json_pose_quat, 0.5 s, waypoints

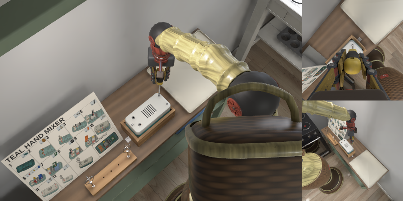R 532 109 303, 1 0 -100, -35 -94 -1, 30. Base. Camera -38 339 1439, 39 -13 -91, -33 -94 -1
{"arm": {"position": [0.532, 0.109, 0.303], "rotation": [0.003, -0.984, 0.178, -0.006], "gripper": 0.030}, "base": [0.000, 0.000, 0.000]}

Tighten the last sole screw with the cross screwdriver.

{"arm": {"position": [0.532, 0.113, 0.303], "rotation": [-0.002, -0.912, -0.411, -0.007], "gripper": 0.021}}
